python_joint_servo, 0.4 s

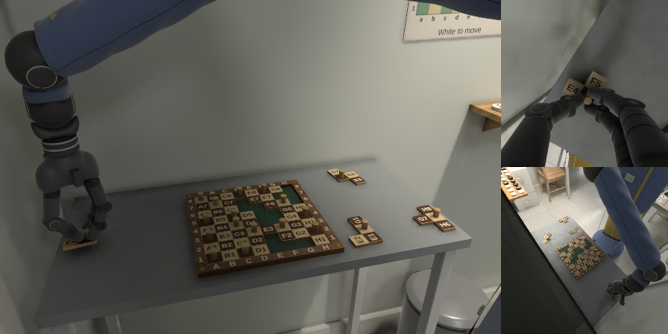R joints 106 -10 -124 70 -59 26 -109, 830 236 51, 0 1 -100, 20 -98 -1, 2, tips 0 -12 177, 15 14 178, -15 10 178. Torso joints 626. Camera 96 300 514, 75 -49 -45, -56 -83 -2
arm.servo_j([1.844, -0.170, -2.167, 1.223, -1.027, 0.457, -1.897])
arm.gripper.move(0.002)
arm.move_thumb(0.000, -0.012, 0.177)
arm.move_index(0.015, 0.014, 0.178)
arm.move_middle(-0.015, 0.010, 0.178)
torso.move(0.626)

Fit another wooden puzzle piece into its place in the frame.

arm.servo_j([1.902, -0.034, -2.132, 1.430, -1.031, 0.396, -1.847])
arm.gripper.move(0.000)
arm.move_thumb(0.000, -0.010, 0.176)
arm.move_index(0.015, 0.012, 0.178)
arm.move_middle(-0.015, 0.009, 0.178)
